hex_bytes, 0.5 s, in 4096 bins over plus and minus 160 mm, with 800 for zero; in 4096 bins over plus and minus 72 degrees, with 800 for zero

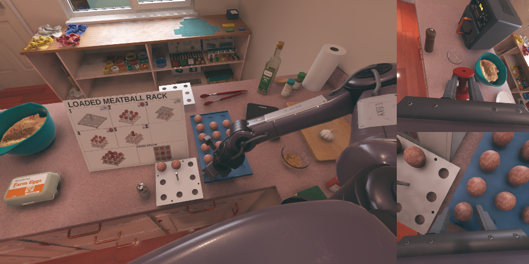R 54 655 304, -20 96 22, 74 0 68, 53. L -632 345 116, -63 67 39, 16 -38 91, 21. Base. Head -23 53. Camera 691, 0 80 60, 100 0 0

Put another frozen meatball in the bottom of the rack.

7E27FF8787F67FE7FEAFB800800800800800800EA4800800800800800
